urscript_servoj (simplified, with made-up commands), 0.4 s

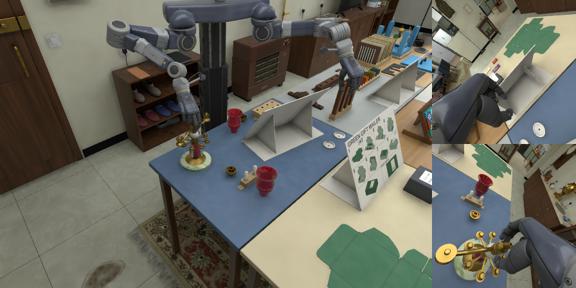R joints 77 102 -109 122 59 -41 54, 421 -273 219, -1 -1 -100, 99 14 -1, 36, tips 15 21 124, 23 72 125, 7 72 125, -10 41 65, -22 40 58. L joints 62 95 -78 83 72 -71 31, 581 359 351, 0 5 -100, -99 -15 -1, 12, tips 15 -28 124, 15 -66 125, 6 -43 74, -10 -40 66, -21 -39 60. Torso joints 646. Base. Camera 1410 -500 917, -74 25 -63, 32 95 0
right: servoj([1.3454, 1.7831, -1.9082, 2.1301, 1.0239, -0.7149, 0.9453])
right: rq_move(158)
right: set_thumb([0.015, 0.021, 0.124])
right: set_index([0.023, 0.072, 0.125])
right: set_middle([0.007, 0.072, 0.125])
right: set_ring([-0.010, 0.041, 0.065])
right: set_little([-0.022, 0.040, 0.058])
left: servoj([1.0748, 1.6515, -1.3697, 1.4492, 1.2583, -1.2366, 0.5459])
left: rq_move(223)
left: set_thumb([0.015, -0.028, 0.124])
left: set_index([0.015, -0.066, 0.125])
left: set_middle([0.006, -0.043, 0.074])
left: set_ring([-0.010, -0.040, 0.066])
left: set_little([-0.021, -0.039, 0.060])
set_torso([0.646])
set_base([0.000, 0.000, 0.0000])

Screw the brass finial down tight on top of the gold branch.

right: servoj([1.4209, 1.7212, -1.8660, 1.9933, 1.5915, -0.5987, -0.0098])
right: rq_move(159)
right: set_thumb([0.015, 0.020, 0.124])
right: set_middle([0.007, 0.073, 0.125])
right: set_ring([-0.010, 0.041, 0.066])
right: set_little([-0.021, 0.039, 0.060])
left: servoj([1.0750, 1.6519, -1.3701, 1.4510, 1.2574, -1.2365, 0.5472])
left: rq_move(222)
left: set_thumb([0.016, -0.027, 0.124])
left: set_index([0.016, -0.066, 0.125])
left: set_middle([0.006, -0.044, 0.074])
left: set_little([-0.022, -0.039, 0.059])
set_base([0.000, 0.000, -0.0001])
